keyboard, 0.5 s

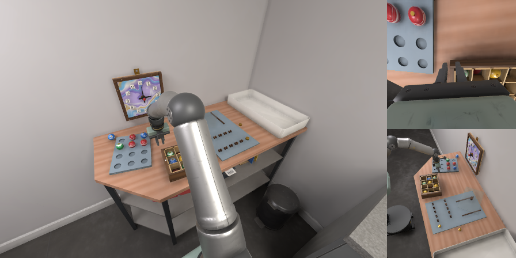R -191 600 632, -4 100 9, 90 0 43, 19. Camera 704, 0 62 78, 100 0 0

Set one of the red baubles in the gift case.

> a96 f1 w59 i1 q5 j1
